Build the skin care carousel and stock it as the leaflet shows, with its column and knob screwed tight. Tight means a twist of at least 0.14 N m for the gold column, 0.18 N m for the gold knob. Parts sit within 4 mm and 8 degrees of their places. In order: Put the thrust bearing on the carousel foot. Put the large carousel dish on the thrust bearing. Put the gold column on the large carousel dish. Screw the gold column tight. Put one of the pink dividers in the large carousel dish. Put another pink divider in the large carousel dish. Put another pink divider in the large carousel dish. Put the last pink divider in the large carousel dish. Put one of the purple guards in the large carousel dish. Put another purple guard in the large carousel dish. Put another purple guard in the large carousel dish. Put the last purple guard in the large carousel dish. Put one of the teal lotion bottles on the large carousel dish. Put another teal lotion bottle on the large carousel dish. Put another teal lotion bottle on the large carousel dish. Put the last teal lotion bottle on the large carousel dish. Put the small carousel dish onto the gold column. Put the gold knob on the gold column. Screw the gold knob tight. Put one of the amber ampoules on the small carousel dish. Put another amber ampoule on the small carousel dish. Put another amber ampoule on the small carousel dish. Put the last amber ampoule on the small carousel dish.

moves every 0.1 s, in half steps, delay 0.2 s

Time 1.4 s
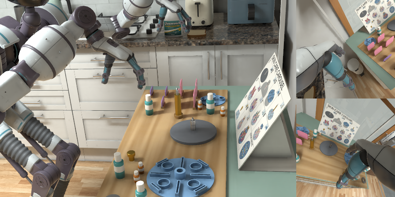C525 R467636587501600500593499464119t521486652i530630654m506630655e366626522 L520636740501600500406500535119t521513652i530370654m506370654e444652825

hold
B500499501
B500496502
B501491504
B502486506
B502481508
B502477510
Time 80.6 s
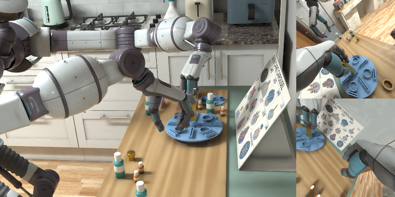C525 R506649525500600500599500515038t521529653i534587655m509587655e382608464 L529661598501600501546498589017t521461653i534425654m509422655e468633695

L500498500500424500500t500500499i500499500m500498500
L499498503499408498500t500502499i500496500m500495500e481500593
L498498501497410499500t500503500i500495500m500496500
L497496499497414497500t500503500
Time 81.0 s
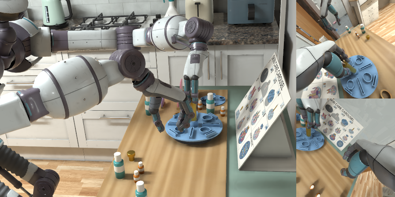C525 R507649525500600500599500515038t521529653i534587655m509587655e382608464 L530661597501600502509497600022t521464653i534423654m509421655e467634703

L499500496497416499500
L499500498499416498500e492492526
L500500500499416498500
L497500499499416498500i499499500
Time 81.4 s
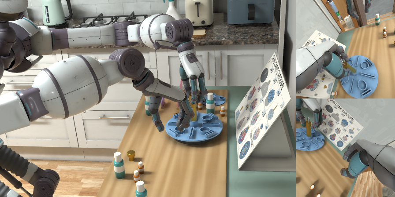C525 R506649525500600500599500515038t521529653i534587655m509587655e382609464 L530661597500600502449499586028t521467653i534418654m509417655e464631716

L499500498499412498500
L499500498501406497500e515480457
L499502498503400497500
L499500496503398497500
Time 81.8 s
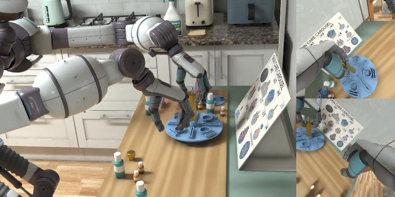C525 R506649525500600500599500515038t521529653i534587655m509587655e382608464 L530660597500600501412500548029t521467653i534417654m509417655e464630715

L501500497504396499500e521488400
L501500497504394499500e519466394
L499502496504394501500e515426394
L497502497504394501500e507400396
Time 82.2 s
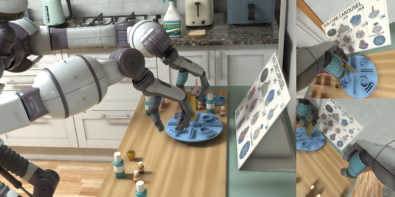C525 R506649525500600500599500515038t521529653i534587655m509587655e382608464 L530660597501600499405501468029t521467653i533417654m509417655e468627700

L500494500504412499500e501406409
L501494502504452499500
L501496502504486501500
hold
